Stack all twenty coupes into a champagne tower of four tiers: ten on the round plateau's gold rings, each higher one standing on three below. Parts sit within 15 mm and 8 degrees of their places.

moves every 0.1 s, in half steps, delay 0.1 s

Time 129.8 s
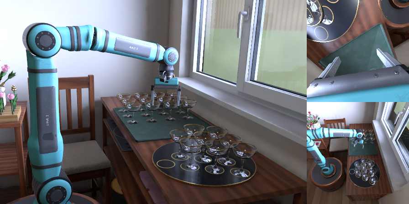C515 R513600592500600499400500504110

R419514602502530501500
R419514602502530501500
R419516602502528501500
R419516602502528501500
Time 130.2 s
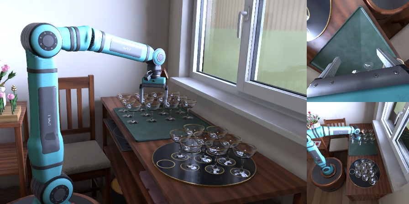C515 R498603611500600500403500523110

R419518602502526501500
R419518602500524500500
R421516600500522500500
R429514590502520501500
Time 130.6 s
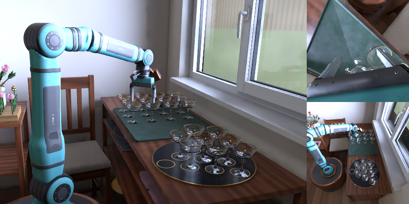C515 R484606629501600499407501537110

R438512578502516501500
R455510556502510501500
R469504537502506501500
R482500518
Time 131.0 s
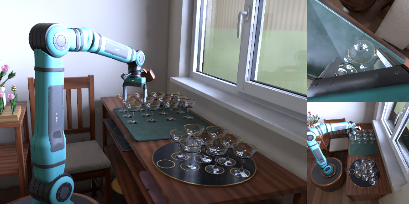C515 R476608640500600499410501545110

R492498506
hold
hold
hold
R498512499
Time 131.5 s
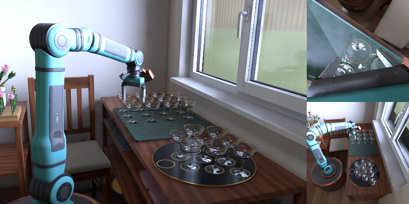C515 R475608641500600500411500545110

R498528499
R499540498
R499542498
R499534498
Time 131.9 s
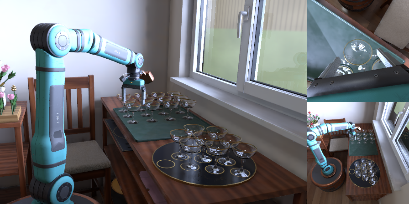C515 R475612641500600500411500545110

R498524499
hold
hold
hold
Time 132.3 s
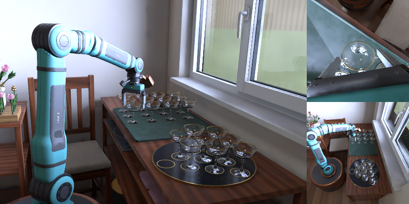C515 R475618641500600500411500545110

R496498499500500500472
hold
hold
hold
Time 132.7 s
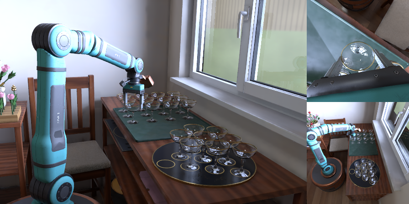C515 R475618641500600500411500545086

R499492498
R499482498
R498468485
R495458465500502500500
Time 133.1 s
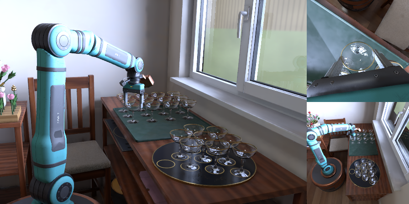C515 R475616641500600500411500545087

R494454434500506500500
R494458405500510500500
R496464384500514500500
R498468375499514498500
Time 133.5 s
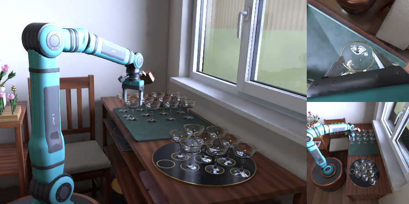C515 R474609626500600501413499550087

R501474373498516499500
R505476373498516499500
R510478372500518500500
R514480371498520499500
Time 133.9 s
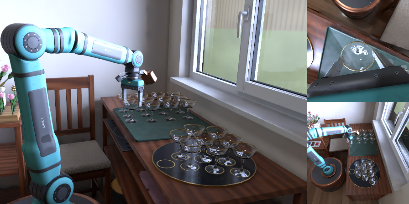C515 R475605603500600500419499558087

R518482370499520498500
R522484371498520499500
R526484372498520499500
R532484374498520499500
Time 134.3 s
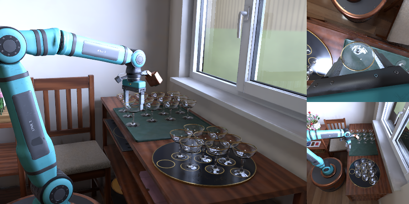C515 R479602580499600501427499568087

R538484376499522498500
R541486377499520498500
R545486378498520499500
R549488379498520499500
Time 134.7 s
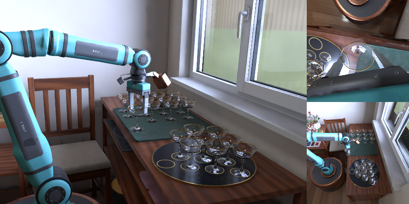C515 R486600559500600501436499577087

R555490380498520499500
R559492382496520499500
R562496385496518499500
R566500386496518499500
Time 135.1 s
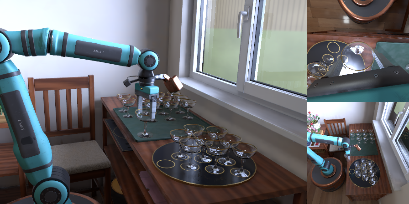C515 R496599538500600501446499584087

R569510389498516499500
R570520393498514499500
R564532406498512499500
R555546424498510499500
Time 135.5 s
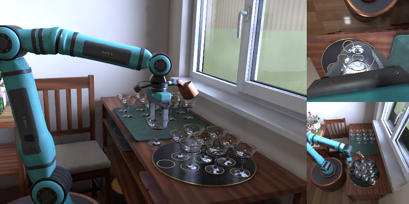C515 R509602519500600500454500589087

R540550449
R523544471
R508528488
hold
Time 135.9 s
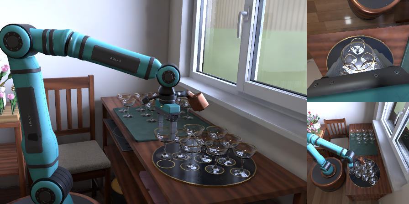C515 R514610512500600500456500590087

hold
hold
R500510500
R500522500
R499528502
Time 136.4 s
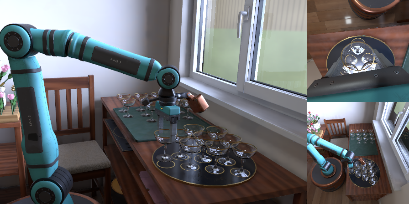C515 R514612512500600500456500590087

R499526502
R499516502
R500510500
R498504499
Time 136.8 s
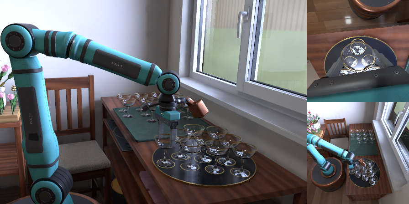C515 R514616512500600500456500590087

R498502499500500500515
hold
hold
hold
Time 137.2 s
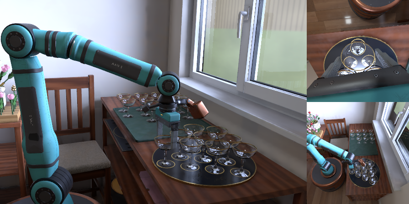C515 R514617512500600500456500590102

R498496499
R498486499
R498474499
R498450501
R497430503
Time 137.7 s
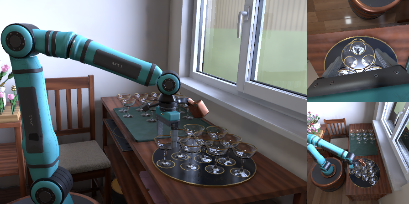C515 R514614512500600500456500590102

R496422513
R496428528500498500500
R493444560500494500500
R491458589500490500509
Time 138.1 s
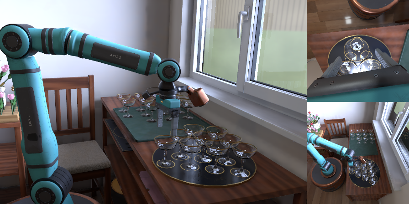C515 R514602515500600500456500590102

R488472613500488500500
R488482623502486501500
R486490629502484501500
R485496631502484501500
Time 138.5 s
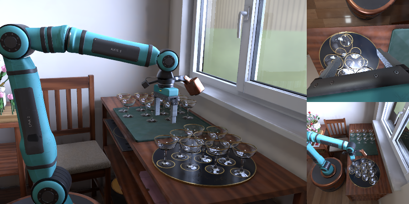C515 R512597535500600499449501586110

R487500632502482501500
R488502630502482501500
R488504630502480499500
R486504629502480499500
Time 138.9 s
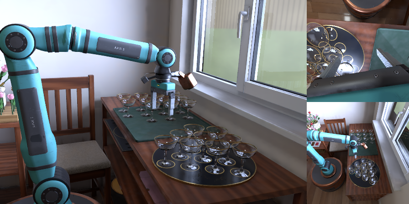C515 R510597558500600499440501580110

R485506631502480501500
R485508631502480501500
R488510630502480501500
R488510630502478501500
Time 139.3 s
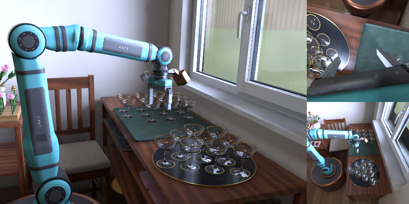C515 R508598581500600499430501572110

R488510630502478501500
R486510629502480501500
R486510629502480501500
R486510629502482501500
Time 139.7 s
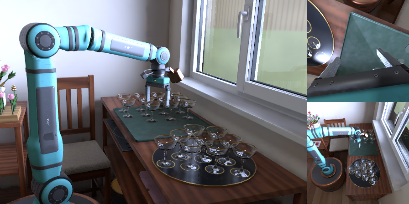C515 R506600604500600499421501562110

R488514630502482501500
R488514630502482501500
R487516627502484501500
R487516625502484501500
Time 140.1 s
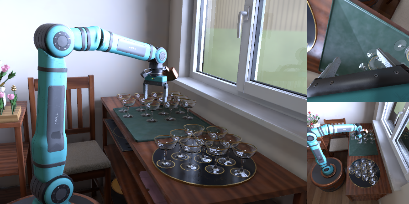C515 R504603627500600499415500552110

R487520613502488501500
R490520595502490501500
R492520566
R495514540502496499500
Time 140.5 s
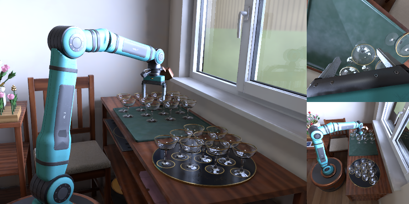C515 R502606646500600500411500546110

R497510518
hold
R498498501500500500500
hold
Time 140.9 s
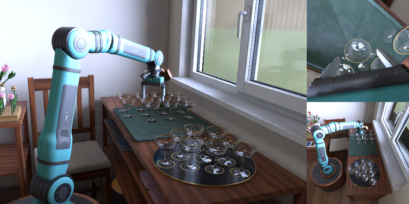C515 R502608650500600500411500545110

hold
R499512498
R499528498
R497540497
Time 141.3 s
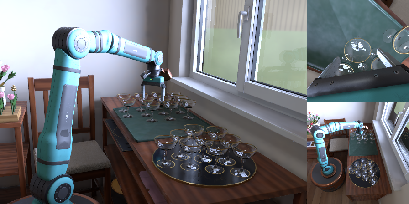C515 R502609650500600500411500545110

R497542497
R497532497
R498524499
R498510499
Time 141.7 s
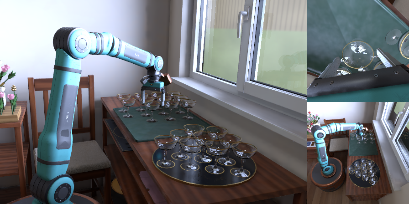C515 R502617650500600500411500545110

hold
hold
R498496499500500500472
hold
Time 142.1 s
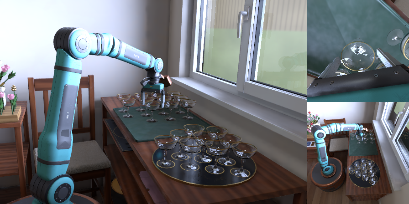C515 R502618650500600500411500545110

hold
hold
R499492498
R499480498
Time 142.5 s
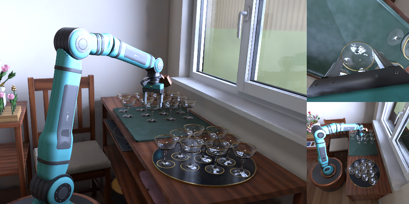C515 R502618650500600500411500545087

R499458496
R503432490
R515416475
R532410453
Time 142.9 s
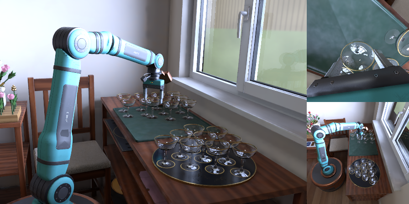C515 R503608649500600500411500545087

R548422428500498500500
R561442409500496500500
R571468398
R574488392500496500500
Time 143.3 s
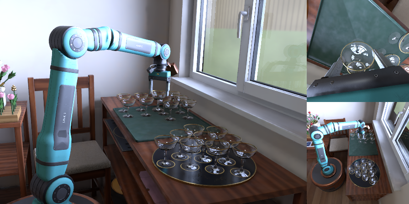C515 R513597634499600500410499543087

R577500391499494498500
R576510388499494498500
R576514388499494498500
R576516388500494500500
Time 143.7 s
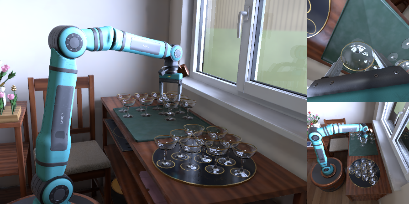C515 R527599615500600500409500540087

R577516391500494500500
R577516391498494499500
R577516391498494499500
R575516390
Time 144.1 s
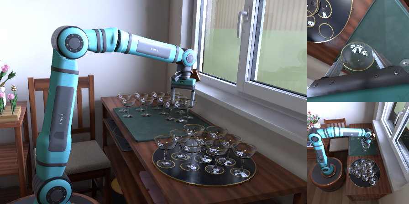C515 R539602598500600501407499537087

R575518390498496499500
R575520390499496498500
R571524398499494498500
R564526408
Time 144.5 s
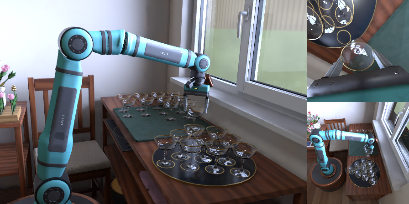C515 R555606576500600500406500534087

R549524429
R532520453
R515514475
hold
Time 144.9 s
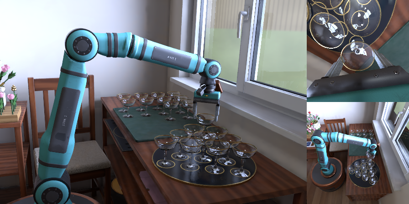C515 R562610566500600500406500533087

R501500496
hold
hold
R498508499
R498520499
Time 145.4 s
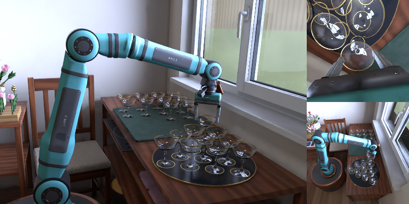C515 R562611566500600500406500533087

R498526499
R498524499
R496516499
R498510499
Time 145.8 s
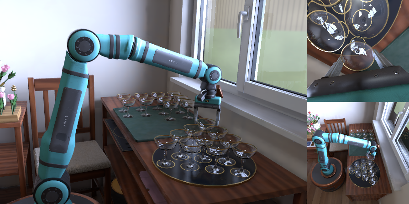C515 R562616566500600500406500533087

hold
R498500499500498500515
hold
hold
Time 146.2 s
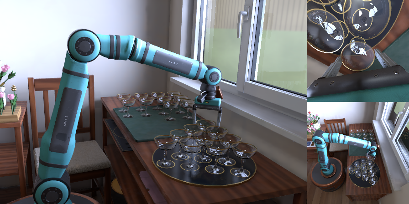C515 R562617566500600500405500533102

hold
R498494499
R498486499
R498470499
R497444497
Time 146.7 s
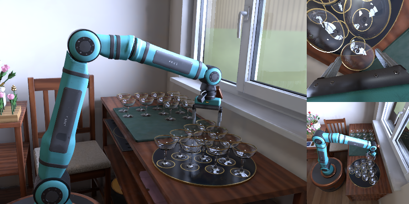C515 R562615566500600500405500533102

R496424501
R492418512502502501500
R487426532
R476446564500502500500
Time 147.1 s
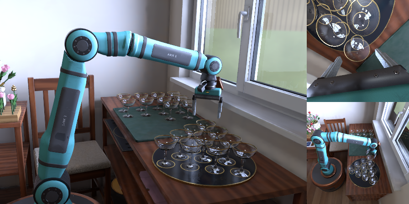C515 R562602568500600500406500533102

R463464591500502500509
R455480614500504500500
R453492622500506500500
R452502626
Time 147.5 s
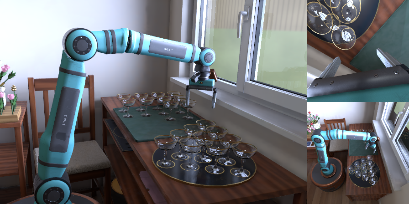C515 R555598587500600500406500535110

R451508627500506500500
R452512626502506501500
R452514626502506501500
R452514624502506501500
